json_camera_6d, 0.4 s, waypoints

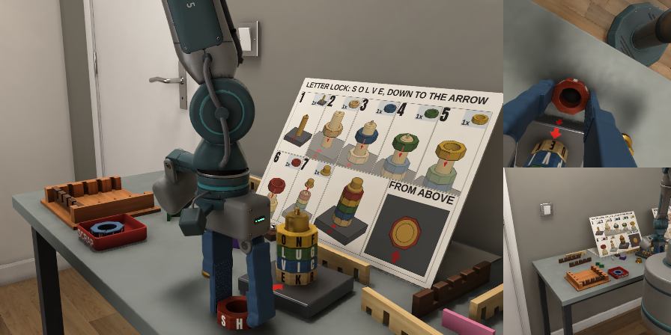R -35 172 667, 0 97 23, -73 -16 66, 53. Base. Camera 340, 0 -97 -24
{"arm": {"position": [-0.035, 0.172, 0.667], "rotation": [-0.679, 0.170, -0.714, -0.734, -0.162, 0.659], "gripper": 0.053}, "base": [0.000, 0.000, 0.000]}

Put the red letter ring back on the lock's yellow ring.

{"arm": {"position": [-0.035, 0.156, 0.663], "rotation": [-0.682, 0.171, -0.711, -0.731, -0.155, 0.664], "gripper": 0.044}, "base": [0.000, 0.001, -0.001]}
